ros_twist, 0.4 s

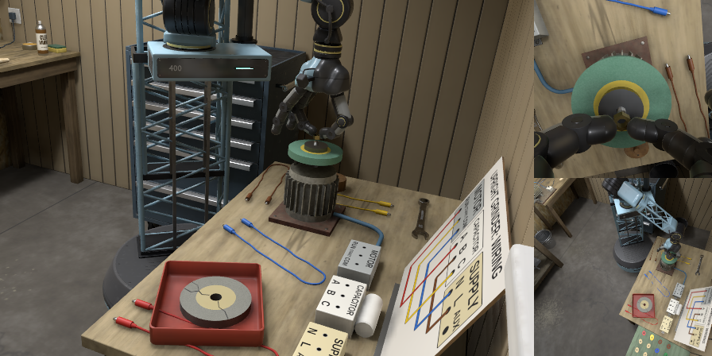R 630 208 207, 0 -1 -100, -83 -56 1, 9, tips 0 -18 157, 30 95 176, 0 14 161, -30 97 176. Base. Camera 1642 -234 575, -87 28 -40, 28 96 7

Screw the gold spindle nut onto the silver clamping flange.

twist: {linear: {x: 0.001, y: -0.003, z: -0.026}, angular: {x: 0.00, y: 0.00, z: 0.00}}
gripper: {position: 0.000}
thumb: {thumb_x: 0.000, thumb_y: 0.000, thumb_z: 0.000}
index: {index_x: 0.000, index_y: 0.000, index_z: 0.000}
middle: {middle_x: 0.000, middle_y: 0.000, middle_z: 0.000}
ring: {ring_x: 0.000, ring_y: 0.000, ring_z: 0.000}
cmd_vel: {linear: {x: 0.000, y: 0.000}, angular: {z: 0.000}}
